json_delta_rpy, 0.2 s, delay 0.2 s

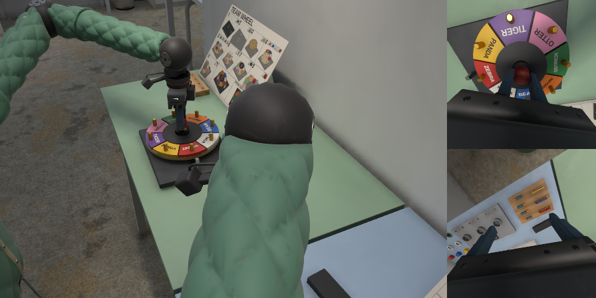R 598 -266 287, 0 0 -100, 11 99 0, 110. L 600 393 93, 0 0 -100, 31 95 0, 31. Base. Camera 474 -559 706, 21 77 -60, 97 -26 -1

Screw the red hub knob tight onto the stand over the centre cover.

{"left": {"position": {"x": -0.3, "y": -0.4, "z": -0.2}, "rotation": {"roll": 0.2, "pitch": -0.4, "yaw": -23.0}, "grip": 0.19}}
